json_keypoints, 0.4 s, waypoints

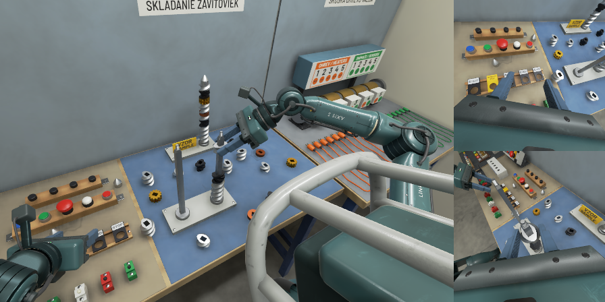R 497 -80 241, 28 71 -64, 93 -36 0, 38. L 451 297 144, 70 -28 -66, -37 -93 0, 62. Base. Camera 61 175 651, 65 -41 -64, -48 -87 7
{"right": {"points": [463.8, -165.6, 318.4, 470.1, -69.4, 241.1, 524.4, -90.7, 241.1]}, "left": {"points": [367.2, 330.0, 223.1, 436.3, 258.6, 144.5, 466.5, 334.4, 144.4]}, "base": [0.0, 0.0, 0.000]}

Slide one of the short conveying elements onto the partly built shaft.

{"right": {"points": [463.1, -165.9, 237.4, 486.5, -76.7, 159.9, 506.4, -84.4, 159.9]}, "left": {"points": [367.4, 329.9, 223.2, 436.5, 258.5, 144.6, 466.6, 334.4, 144.5]}}
